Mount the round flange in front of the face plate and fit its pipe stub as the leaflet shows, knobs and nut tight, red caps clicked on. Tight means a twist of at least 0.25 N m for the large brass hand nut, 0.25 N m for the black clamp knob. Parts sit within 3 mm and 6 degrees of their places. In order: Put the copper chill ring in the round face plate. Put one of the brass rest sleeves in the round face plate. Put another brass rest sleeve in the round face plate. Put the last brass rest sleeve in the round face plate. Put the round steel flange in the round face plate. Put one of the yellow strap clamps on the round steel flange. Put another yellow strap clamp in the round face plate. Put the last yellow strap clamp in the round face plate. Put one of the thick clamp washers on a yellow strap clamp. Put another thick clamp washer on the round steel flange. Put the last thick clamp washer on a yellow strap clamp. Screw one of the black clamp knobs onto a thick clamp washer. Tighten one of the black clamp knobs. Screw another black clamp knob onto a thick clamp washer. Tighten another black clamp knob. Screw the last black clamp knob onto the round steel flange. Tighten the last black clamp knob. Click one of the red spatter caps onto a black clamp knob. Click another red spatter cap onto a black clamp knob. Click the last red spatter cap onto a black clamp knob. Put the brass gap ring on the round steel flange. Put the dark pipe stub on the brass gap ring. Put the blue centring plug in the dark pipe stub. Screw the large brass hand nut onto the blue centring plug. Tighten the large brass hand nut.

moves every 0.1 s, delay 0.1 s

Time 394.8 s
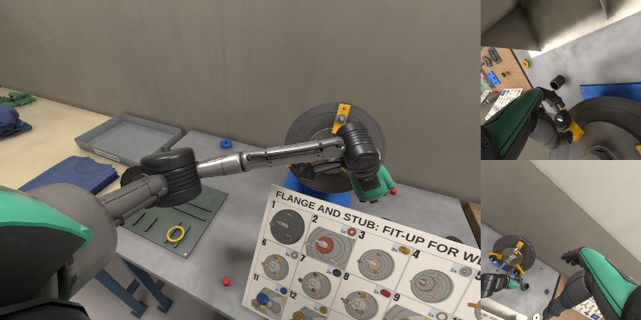C540 R584493317500600500543500591096t515488623i521606624m504606625r487607622l472604602e606497236 L575596345536549579458433561049t515485624i524421625m506421626r490460566l479461560e469566318 E526539

hold
hold
hold
Lt500494500i500505500m500506500
L500499499500501502500t500489500i500511500m500512500
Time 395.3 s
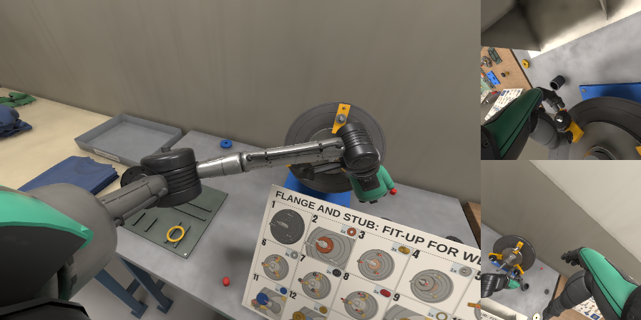C540 R584493317500600500543500591096t515488623i521606624m504606625r487607622l472604602e606497236 L575596345536549579458433561049t515485625i524421625m506422626r490460566l479461560e468567317 E526539

L500499500503505507500t500492500i500509500m500508500
L500499500506509514500t500494499i500502500m500502499r500500499l500500499
L500499500512517526500t500485496i499503499m500505497r500500497l500500498
L500499500518524538500t501476493i499508498m500510496l501500497
